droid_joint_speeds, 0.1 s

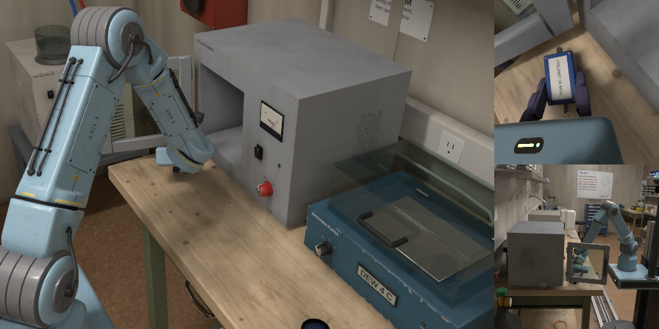R joints -41 39 -16 119 -42 -49 -135, 515 346 927, 36 70 -62, 89 -45 0, 41. Torso joints 520. Camera -26 -685 1646, 48 70 -53, 84 -55 4

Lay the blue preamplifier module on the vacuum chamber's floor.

[-0.11, -0.40, -0.16, 0.37, 0.00, 0.49, 0.10, 0.56, 0.000]
